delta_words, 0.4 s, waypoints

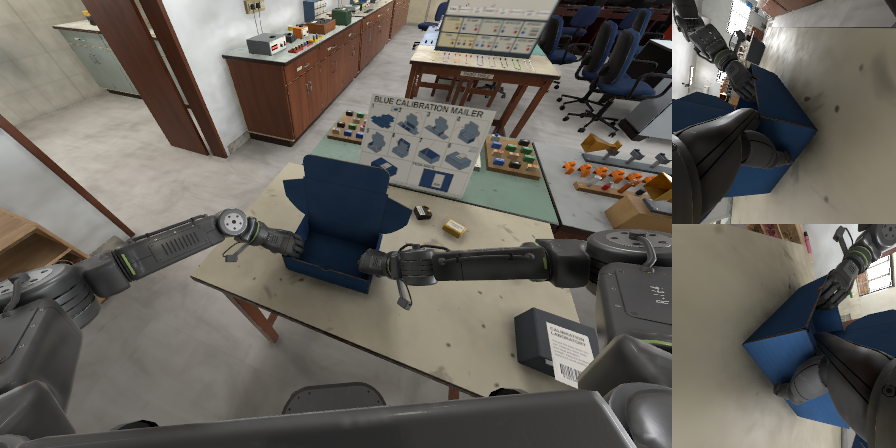R 102 575 306, 17 92 34, -94 5 33, 9, tips 8 29 104, 16 50 104, 3 51 104, -11 49 102, -23 50 91. L -135 567 363, 17 92 35, -95 6 30, 8, tips 9 -38 104, 18 -59 105, 4 -59 105, -11 -59 102, -24 -60 92. Base. Head -4 50. Camera 591, 0 77 64, 100 0 0

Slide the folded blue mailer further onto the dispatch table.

R down 3 tipaway 0 open 23t503484500i500515502m500513501r500511500l500512501 L down 2 tipaway 0 open 24t503520498i500486500m500488500r500488500l501490500
